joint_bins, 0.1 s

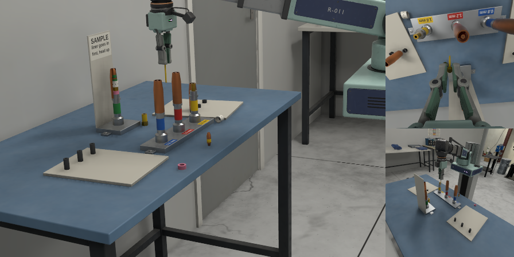R joints -21 103 102 102 0 -102 27, 655 237 1058, 0 0 -100, 10 99 0, 8. Torso joints 651. Camera -205 1782 1388, 43 -85 -29, -90 -44 -5

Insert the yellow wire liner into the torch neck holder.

132 129 122 122 128 127 124 0 128
